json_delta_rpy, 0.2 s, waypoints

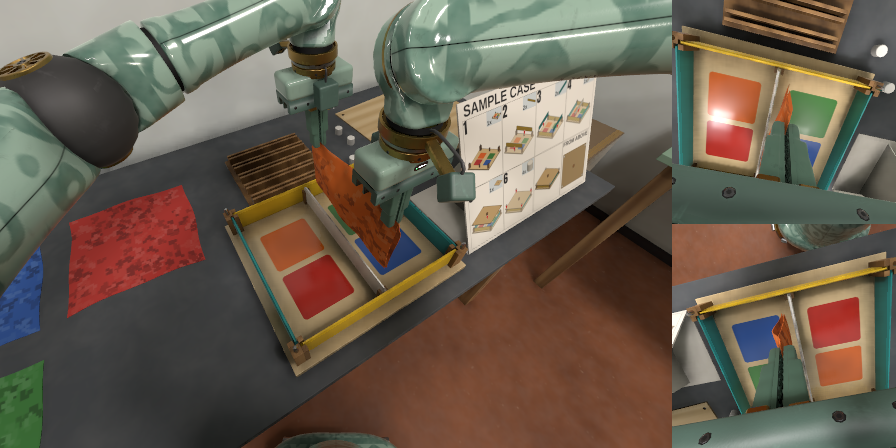R 418 -78 209, 0 0 -100, -52 85 -1, 2. L 599 32 207, -1 0 -100, 52 -85 0, 2. Base. Head 0 52. Camera 161 0 517, 62 0 -79, 0 -100 0

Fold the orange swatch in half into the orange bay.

{"right": {"position": {"x": 0.7, "y": -5.5, "z": -32.3}, "rotation": {"roll": 0.0, "pitch": -0.1, "yaw": 0.2}, "grip": 0.01}, "left": {"position": {"x": 5.1, "y": 0.5, "z": -30.9}, "rotation": {"roll": 0.0, "pitch": -0.1, "yaw": -0.1}}, "base": {"forward": 0.1, "left": 0.2, "turn_left": 0.0}, "head": {"pan": 0.2, "tilt": 0.0}}
